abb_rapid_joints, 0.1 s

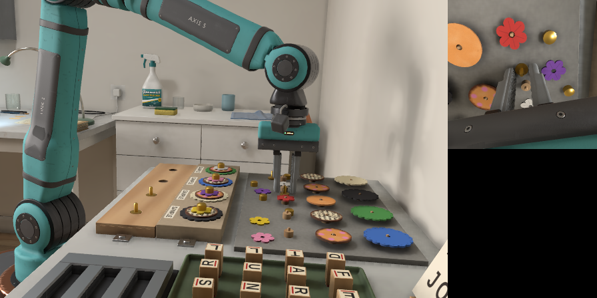R joints 4 5 109 0 66 -109, 678 -42 27, 0 0 -100, -97 -26 0, 20. Camera 847 -838 264, -34 92 -21, 93 36 3
MoveAbsJ [3.9,4.7,108.7,0.0,66.3,-108.9], vmax, fine, tool0;
g_MoveTo 19.6;

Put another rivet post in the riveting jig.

g_MoveTo 0.0;
